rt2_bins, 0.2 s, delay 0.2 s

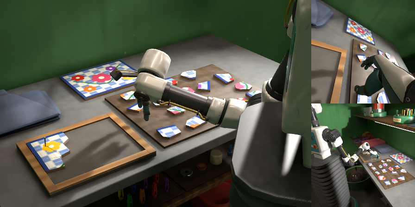R 446 -384 920, 1 -1 -100, 41 -91 1, 60, tips 15 9 124, 24 84 126, 6 84 126, -10 41 66, -22 39 59. Base. Camera 111 720 1599, 23 -84 -49, -97 -26 -1

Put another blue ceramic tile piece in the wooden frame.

0 109 101 126 128 126 74 94 128 128 128 128 128 128 128 128 128 128 128 128 128 128 128 128 128 128
